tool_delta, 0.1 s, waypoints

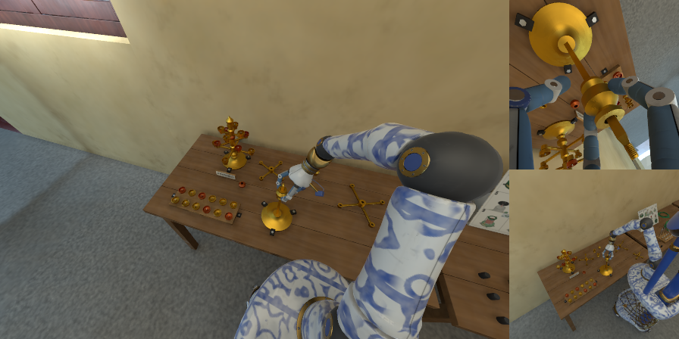R 117 615 383, -45 89 -10, -87 -46 -19, 47, tips 0 -39 147, 26 12 146, -25 9 145. Base. Camera 829, 0 78 63, 100 0 0

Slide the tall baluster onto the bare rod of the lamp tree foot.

R500478540498500500485t500500500i484496494m515498495 B500500500
